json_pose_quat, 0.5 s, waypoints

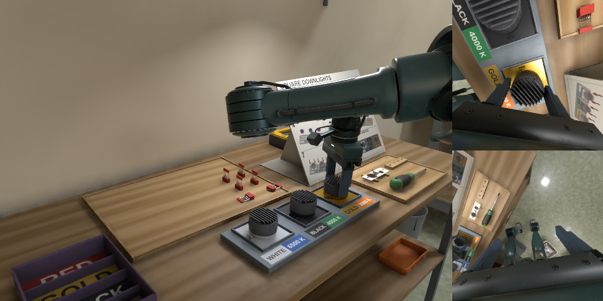R 399 -119 312, 0 0 -100, 0 -100 0, 110. L 319 308 47, 1 0 -100, 97 25 1, 66. Base. Camera -494 521 447, 93 7 -37, 8 -100 1
{"right": {"position": [0.399, -0.119, 0.312], "rotation": [0.000, -1.000, 0.000, 0.000], "gripper": 0.110}, "left": {"position": [0.319, 0.308, 0.047], "rotation": [0.001, 0.613, 0.790, 0.003], "gripper": 0.066}, "base": [0.000, 0.000, 0.000]}

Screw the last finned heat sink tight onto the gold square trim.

{"left": {"rotation": [0.002, 0.141, 0.990, 0.002]}, "base": [0.000, 0.000, -0.001]}
